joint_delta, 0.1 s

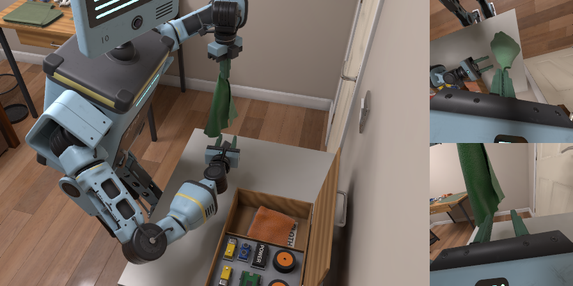R joints 71 29 -80 105 134 -22 -83, 376 109 149, -9 99 -8, 100 9 1, 40. L joints 126 50 -69 127 116 -105 -126, 344 194 357, 1 -5 -100, 49 87 -4, 2. Torso joints 438. Base. Camera 642 -878 1096, -22 69 -69, 96 29 -2

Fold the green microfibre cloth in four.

L500500500500500500499499 B500500500
